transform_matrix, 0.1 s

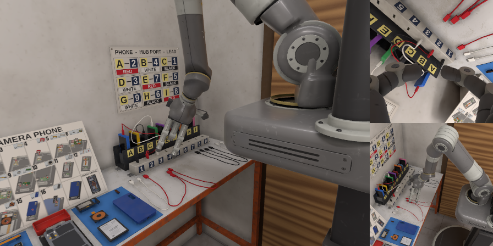R 568 -65 975, 57 -3 -82, -51 77 -38, 27, tips 0 -26 158, 30 125 157, 0 24 160, -30 122 159. Base. Camera -108 535 1267, 68 -68 -27, -72 -70 -4
matrix: -0.640 -0.511 0.573 0.568 -0.637 0.770 -0.025 -0.065 -0.428 -0.381 -0.819 0.975; gripper: 0.027; thumb: 0.000 -0.026 0.158; index: 0.030 0.125 0.157; middle: 0.000 0.024 0.160; ring: -0.030 0.122 0.159
base: 0.000 0.000 0.000

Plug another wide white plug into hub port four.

matrix: -0.583 -0.601 0.547 0.560 -0.742 0.668 -0.057 -0.050 -0.332 -0.439 -0.835 0.964; index: 0.030 0.124 0.157; ring: -0.030 0.125 0.156
